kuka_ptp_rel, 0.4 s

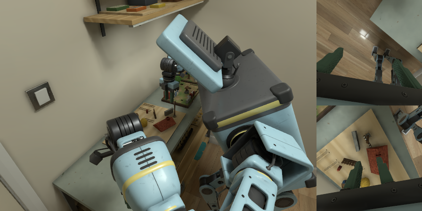R joints 117 77 -75 140 -81 99 17, 336 -313 155, 0 0 -100, -72 69 0, 33. L joints 145 64 -94 120 110 -102 58, 408 301 244, -1 0 -100, 0 -100 0, 110. Torso joints 378. Base. Camera 290 624 741, 10 -82 -56, -100 -9 -4

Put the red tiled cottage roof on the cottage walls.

R: PTP_REL {A1 -7.65, A2 -7.76, A3 -6.88, A4 0.73, A5 -12.73, A6 -6.10, A7 9.94}
L: PTP_REL {A1 0.10, A2 0.04, A3 0.07, A4 -0.03, A5 0.07, A6 -0.09, A7 -0.04}
